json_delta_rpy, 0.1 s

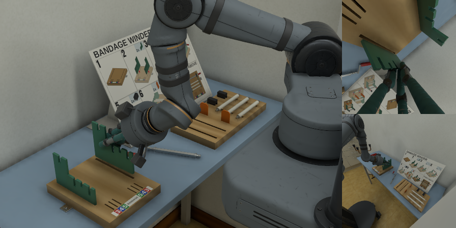R 591 20 98, 80 0 -60, 0 100 0, 11. Base. Camera -183 723 766, 54 -68 -49, -78 -62 0

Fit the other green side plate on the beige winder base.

{"arm": {"position": {"x": -0.4, "y": -0.4, "z": -2.3}, "grip": 0.00}}
